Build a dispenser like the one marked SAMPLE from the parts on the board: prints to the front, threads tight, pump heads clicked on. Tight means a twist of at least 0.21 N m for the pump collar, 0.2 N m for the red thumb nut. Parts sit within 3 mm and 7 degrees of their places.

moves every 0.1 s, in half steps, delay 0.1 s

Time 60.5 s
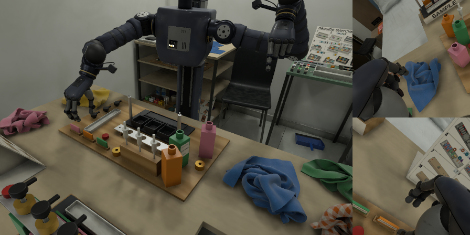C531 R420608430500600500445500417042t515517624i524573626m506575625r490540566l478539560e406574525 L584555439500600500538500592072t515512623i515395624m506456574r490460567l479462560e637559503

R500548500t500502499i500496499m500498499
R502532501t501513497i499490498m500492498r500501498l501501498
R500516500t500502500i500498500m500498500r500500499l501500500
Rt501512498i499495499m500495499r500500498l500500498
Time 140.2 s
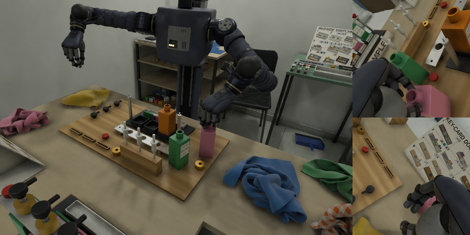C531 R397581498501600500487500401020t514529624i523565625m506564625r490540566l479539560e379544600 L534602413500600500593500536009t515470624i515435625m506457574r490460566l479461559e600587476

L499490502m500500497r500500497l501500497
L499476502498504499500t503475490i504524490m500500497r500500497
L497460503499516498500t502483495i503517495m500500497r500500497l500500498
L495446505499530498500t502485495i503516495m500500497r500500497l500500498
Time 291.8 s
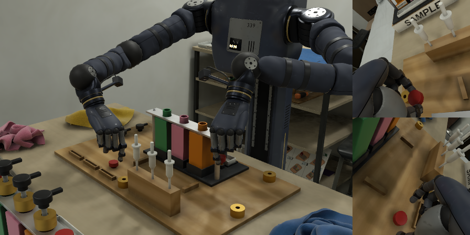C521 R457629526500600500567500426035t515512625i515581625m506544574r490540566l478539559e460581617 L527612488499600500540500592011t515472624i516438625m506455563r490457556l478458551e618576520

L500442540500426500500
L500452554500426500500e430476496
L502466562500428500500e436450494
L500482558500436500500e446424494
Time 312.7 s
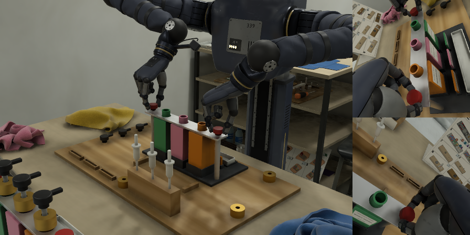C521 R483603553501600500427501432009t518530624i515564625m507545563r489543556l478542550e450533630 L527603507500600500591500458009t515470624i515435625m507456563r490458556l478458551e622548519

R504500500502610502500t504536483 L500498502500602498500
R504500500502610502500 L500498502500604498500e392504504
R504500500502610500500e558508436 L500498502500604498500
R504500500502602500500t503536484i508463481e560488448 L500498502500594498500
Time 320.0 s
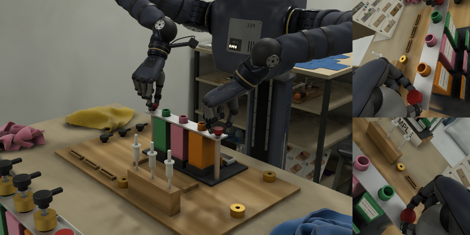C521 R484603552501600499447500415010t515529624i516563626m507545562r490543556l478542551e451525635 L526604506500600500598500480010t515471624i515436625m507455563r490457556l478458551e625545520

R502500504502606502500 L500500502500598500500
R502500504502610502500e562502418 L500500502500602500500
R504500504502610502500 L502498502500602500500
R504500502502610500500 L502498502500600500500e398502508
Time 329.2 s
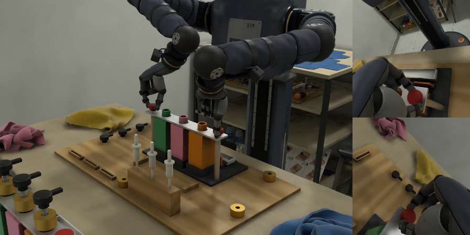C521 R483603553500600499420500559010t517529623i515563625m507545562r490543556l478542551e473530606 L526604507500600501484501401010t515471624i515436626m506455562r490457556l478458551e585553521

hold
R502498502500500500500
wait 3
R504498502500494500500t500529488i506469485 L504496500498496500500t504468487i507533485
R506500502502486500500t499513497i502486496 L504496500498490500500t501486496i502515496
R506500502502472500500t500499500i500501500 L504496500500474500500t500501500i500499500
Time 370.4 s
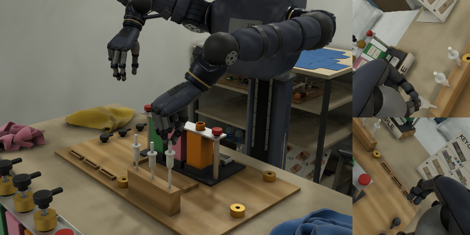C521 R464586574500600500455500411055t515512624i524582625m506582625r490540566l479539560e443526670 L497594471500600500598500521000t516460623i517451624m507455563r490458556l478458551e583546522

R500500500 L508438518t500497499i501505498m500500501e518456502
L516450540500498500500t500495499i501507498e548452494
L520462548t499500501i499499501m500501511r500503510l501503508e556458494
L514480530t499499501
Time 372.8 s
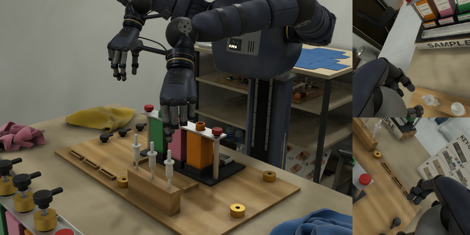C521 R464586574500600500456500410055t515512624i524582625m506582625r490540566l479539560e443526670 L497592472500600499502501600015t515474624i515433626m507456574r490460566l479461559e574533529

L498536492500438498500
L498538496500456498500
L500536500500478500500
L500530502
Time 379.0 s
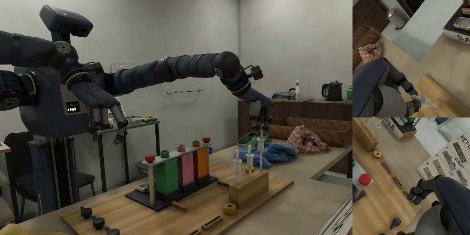C508 R456527401500600500590500456055t515512624i524582625m506582625r490540566l479539560e361467379 L560535435501600500408500461000t515463624i517446625m506456564r490458557l478459551e492485494

hold
hold
hold
L500490500
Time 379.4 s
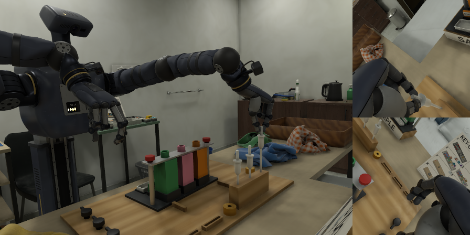C508 R456527401500600500590500456055t515512624i524582625m506582625r490540566l479539560e361467379 L560533435500600500408500461000t515463624i517446625m506455564r490458556l478459551e492484494

L498476502
L490460504500510500500
L482454508500520500500
L470456516500532500500e533434578
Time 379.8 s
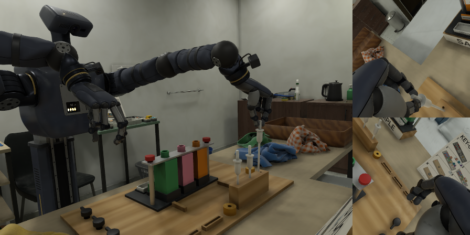C508 R456527401500600500590500456055t515512624i524582625m506582625r490540566l479539560e361467379 L558527435501600500406501466000t515463624i517446625m506455564r490458556l478459551e493481496

L458464520500540502500e531434590
L452466523500544502500
L440462525498554502500
L426458529498568502500
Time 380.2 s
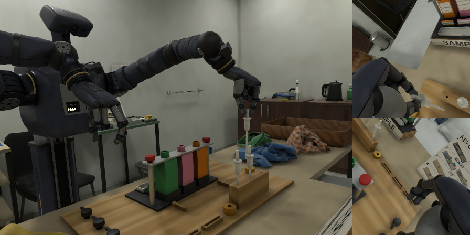C508 R456527401500600500590500456055t515512624i524582625m506582625r490540566l479539560e361467379 L549519439501600500400501495000t515463624i517446625m506455564r490458556l478459551e499468514

L418454533498574502500e517468616
L416454535498576502500e511480608
L414458535500576502500e507492600
L412464535500576502500e505504590
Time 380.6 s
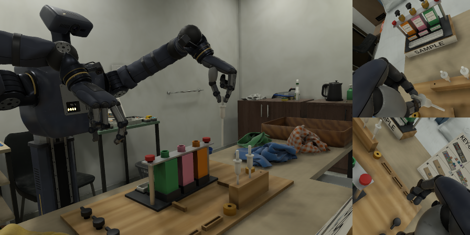C508 R456527401500600500590500456055t515512624i524582625m506582625r490540566l479539560e361467379 L532509447500600498412501547000t515463624i517446625m506455564r490458556l478459551e503461537

L420472531500568502500
L434480527500558502500
L454494520500542502500
L474508510500524502500
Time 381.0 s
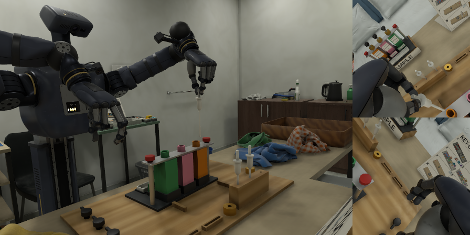C508 R456527401500600500590500456055t515512624i524582625m506582625r490540566l479539560e361467379 L516504453500600498442501581000t515463624i517446625m506455563r490458556l478459551e504463553

L488512502500510502500
L496506500500504502500
hold
hold
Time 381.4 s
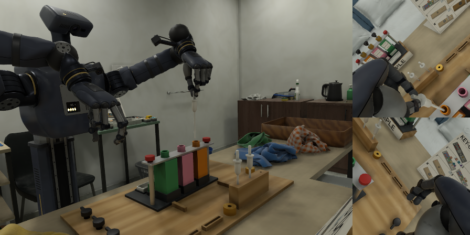C508 R456527401500600500590500456055t515512624i524582625m506582625r490540566l479539560e361467379 L514505454499600498448501586000t515463624i517446625m506455564r490458556l478459551e505465556

L500506500498500500500
L500512500498500498500
L500520500498500498500
L500528500t503488496m500500499r500499499l500499500
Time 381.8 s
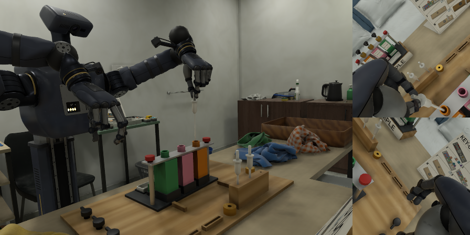C508 R456527401500600500590500456055t515512624i524582625m506582625r490540566l479539560e361467379 L514507454500600497448502586000t515463624i517446625m506455563r490458556l478459551e505466557

L500548502e504512504
L500564502
L500578500
L500580500
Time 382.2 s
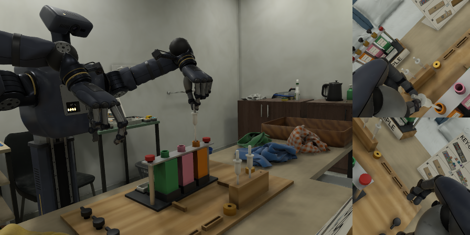C508 R456527401500600500590500456055t515512624i524582625m506582625r490540566l479539560e361467379 L514518454500600497448502586000t516463624i517446625m506455563r490457556l478458551e506469557

L500570500
L498554500e506516496
L498544500
L498540500
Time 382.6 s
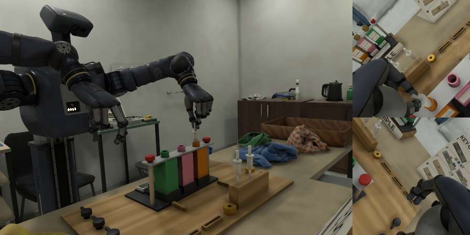C508 R457527401500600500590500456055t515512624i524582625m506582625r490540566l479539560e361467379 L514531454500600497448502586000t516463624i517446625m506455563r490457556l478458551e508475557

L500536502
L500526500
L500512500
hold
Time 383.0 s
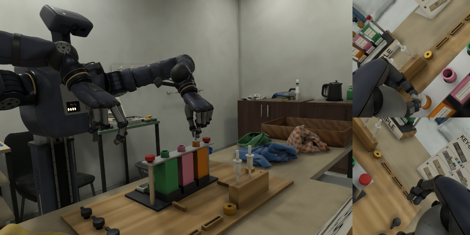C508 R456527401500600500590500456055t515512624i524582625m506582625r490540566l479539560e361467379 L514539454500600497448502586000t516463624i517446625m506455563r490457556l478458551e509478556

hold
Lt501494498i501506498
L500498500t500500499i500501500
Lt500502500i500499500
L500494500t500502500i500497500
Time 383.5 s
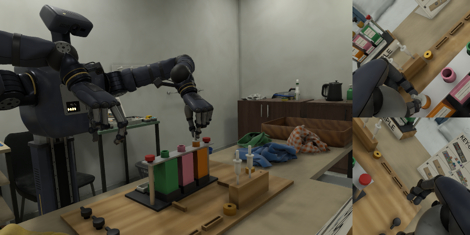C508 R456527401500600500590500456055t515512624i524582625m506582625r490540566l479539560e361467379 L514539454500600497448502586000t516465624i517445626m506455563r490457556l478458551e509478556

L500486500t500503500i499496499
L502478500t500507500i499490500m500500502r500501502l500501501
L510468494i499491500m500503504r500503503l501502505
L520462482m500500505r500502506l500501503
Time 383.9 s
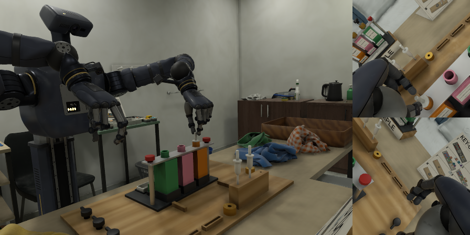C508 R456527401500600500590500456055t515512624i524582625m506582625r490540566l479539560e361467379 L514536454500600497448502586006t515468624i516440625m506455563r490457556l478458551e509477556

L540468464502502498500m500500504r500501504l501501505e498484466
L561480449m500498505l501501504e501490448
L571494441502504500500m500500506r500500502e503504438
L573504439r500500502e505516432
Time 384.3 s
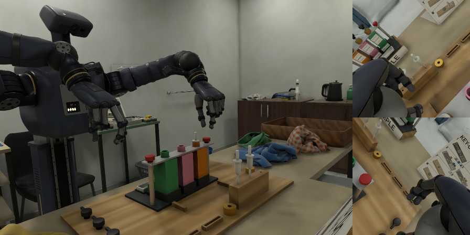C508 R456527401500600500590500456055t515512624i524582625m506582625r490540566l479539560e361467379 L524530445500600498449502586013t515473624i516434625m506456570r490460562l479460558e509474550

L573512441500504500500m500501503r500500502l500500501e503522428
L571518441502504500500r500500502l500500501
L569526441r500500502
L565532445500502498500r500500502
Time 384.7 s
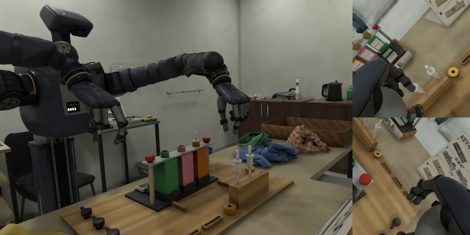C508 R456527401500600499590500456055t515512624i524582625m506582625r490540566l479539560e361467379 L539532433499600500452500588013t515473624i516434625m506457574r490460564l479461559e509479534

L550542461500502498500
L532546476500502498500
L514542490
L504530496
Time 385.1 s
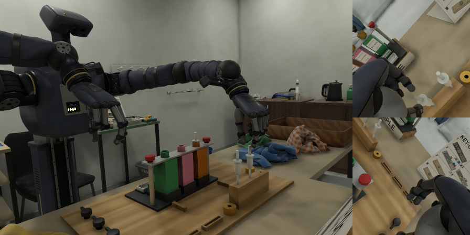C508 R456527401500600500590500456055t515512624i524582625m506582625r490540566l479539560e361467379 L548541425499600501454499589013t515473624i516434625m506457574r490460566l479461559e507487521

L500516500
hold
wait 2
L500500498t500497500i500504500
L502500498
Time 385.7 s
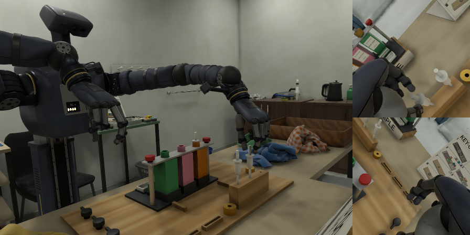C508 R456527401500600500590500456055t515512624i524582625m506582625r490540566l479539560e361467379 L548544425500600500453500588013t515473624i516434625m506457574r490460566l479461559e507490520

Lt500497500i500504500
Lt500497500i500504500
Li500504500
Lt499497500i500504500
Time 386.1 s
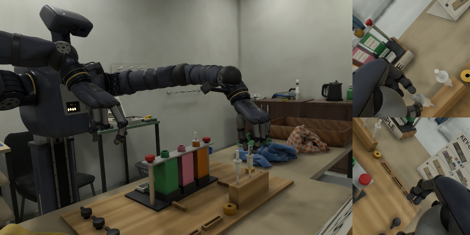C508 R456527401500600500590500456055t515512624i524582625m506582625r490540566l479539560e361467379 L549544424500600500453500589007t516469624i516438625m506457574r490460566l479461559e507490520

Li500505500
Lt500497500i501505500
Lt500497500i501505500
Lt500497501i501505500
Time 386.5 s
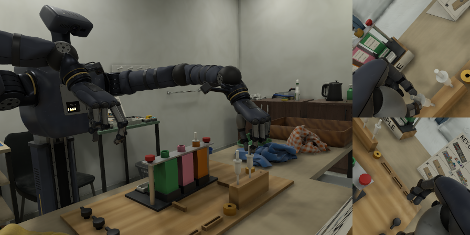C508 R456527401500600500590500456055t515512624i524582625m506582625r490540566l479539560e361467379 L549544425500600500453500589001t515466624i516443626m506457574r490460566l479461559e507490520

Lt500498500i500503499
Lt501493498i501507497m500500498r500500498l500500499
Lt502488495i502511494m500500497r500500497l501500497
Li502511495m500500497
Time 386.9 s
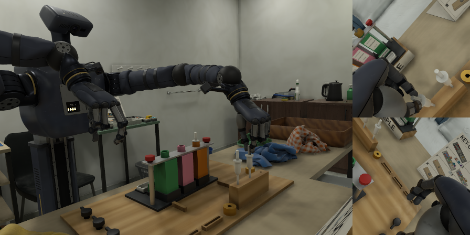C508 R456527401500600500590500456055t515512624i524582625m506582625r490540566l479539560e361467379 L549544425500600500453500588000t515465625i516446626m506457574r490460565l479461559e507490520

Lt501488496i502513496m500500497r500500497l501500497
Lm500500497r500500497
Lm500500497r500500497l500500498
L500494500m500500497r500500497l500500498
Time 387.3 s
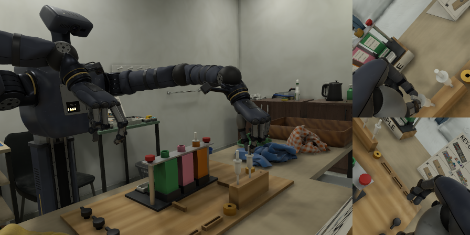C508 R456527401500600500590500456055t515512624i524582625m506582625r490540566l479539560e361467379 L549544425500600500453500588000t515465624i516447626m506457569r490460561l479461555e507490520

L500488500
L500476500t502487496m500500497r500499497l500499498e498482498
L498468500
L500456500
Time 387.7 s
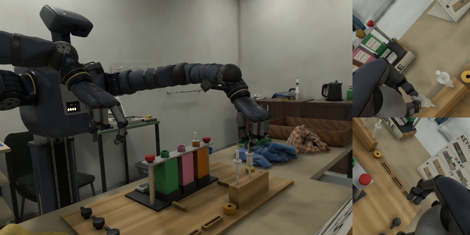C508 R456527401500600500590500456055t515512624i524582625m506582625r490540566l479539560e361467379 L549543424500600500453500588000t515465624i516447626m506457567r491460559l479460553e507488520

L500452500i502512495m500499498r499499499l500499499
L500444500
L496442502
L478446508m500499499r500498499l500499499
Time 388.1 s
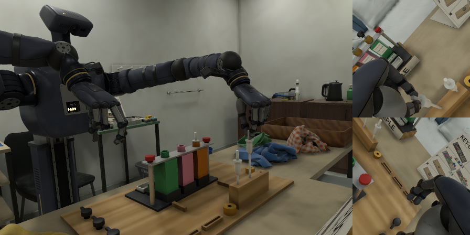C508 R456527401500600500590500456055t515512624i524582625m506582625r490540566l479539560e361467379 L549532424500600500453500588000t515465624i516447625m506456564r490459557l478459552e506484519

L456452516500498500500e502458532
L438454523
L426452527500496500500
L422454527
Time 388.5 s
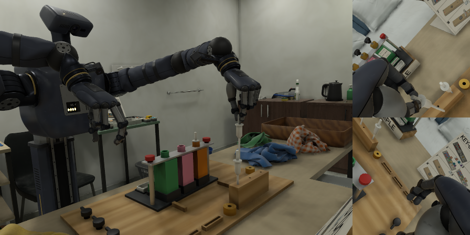C508 R456527401500600500590500456055t515512624i524582625m506582625r490540566l479539560e361467379 L541521427500600500453500588000t515465624i516447625m506455563r490457556l478458551e506476526

L420458525502498502500
L420460527502498502500e490456534
L420460527502496500500
L418462529
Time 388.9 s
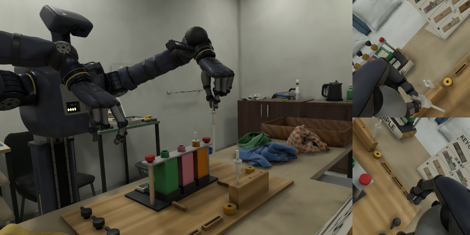C508 R456527401500600500590500456055t515512624i524582625m506582625r490540566l479539560e361467379 L524512433500600500451500587000t515465624i516447625m506455563r490457556l478458551e505467535

L418468527500498502500
L426476525500498502500
L442488521e490476514
L462500512
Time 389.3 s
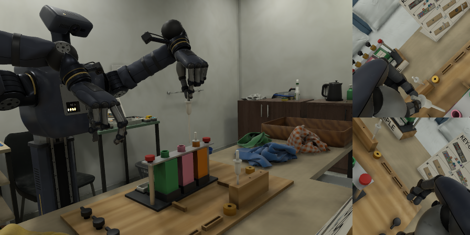C508 R456527401500600500590500456055t515512624i524582625m506582625r490540566l479539560e361467379 L507505439500600500449500586000t515465624i516447625m506455563r490457556l478458551e503460541

L480510506
L492510502
hold
hold
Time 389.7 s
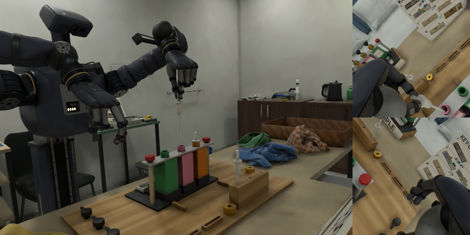C508 R456527401500600500590500456055t515512624i524582625m506582625r490540566l479539560e361467379 L501506441500600500448500586000t515465624i516447625m506455563r490457556l478458551e502459542

hold
L500504500496498498500
L500510500492498498500
L500518502
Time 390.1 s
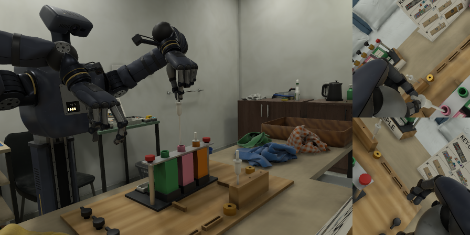C508 R456527401500600500590500456055t515512624i524582625m506582625r490540566l479539560e361467379 L501507440501600498448502585000t515465624i516447625m506455563r490457556l478458551e502459542

L502526502498500500500
L500546500
L500566500
L500578500e510526494
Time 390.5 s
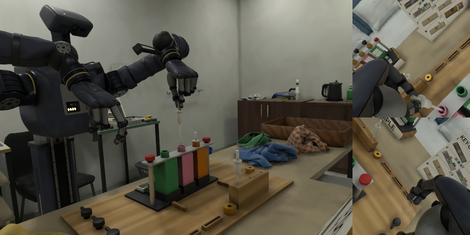C508 R456527401500600500590500456055t515512624i524582625m506582625r490540566l479539560e361467379 L501512441501600497448503585000t515465624i516447625m506455563r490457556l478458551e504462543

L500580500e510526492
L498568500e510526492
L498554500e508520494
L500544502e506520494
